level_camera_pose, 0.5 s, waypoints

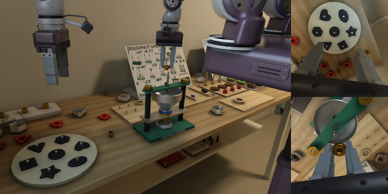R 90 211 843, -1 100 1, -100 -1 3, 24. L -233 190 586, 0 100 0, -6 0 -100, 60. Base. Camera 480, 1 38 92, 100 -3 0
R523553461499600501400499503024 L442547397500600500494500400060 B500500500

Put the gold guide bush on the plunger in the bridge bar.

R524551455500600500400500496014
